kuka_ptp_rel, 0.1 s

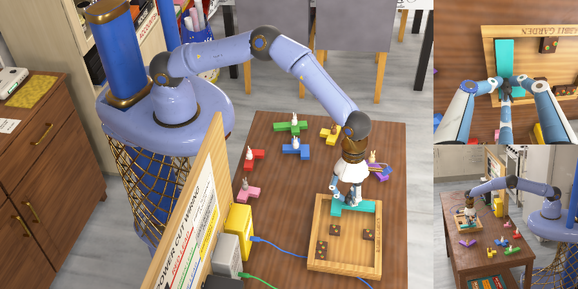R joints -24 64 -34 65 30 57 88, 662 50 65, 4 -9 -99, -11 -99 9, 13, tips 0 -14 145, 13 7 145, -13 8 145. Torso joints 568. Base. Camera 1017 -794 1122, -52 52 -68, 77 63 -11

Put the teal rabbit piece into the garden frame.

PTP_REL {A1 0.04, A2 0.21, A3 0.09, A4 0.06, A5 0.07, A6 -0.27, A7 -0.04}
GRIP(27.1)
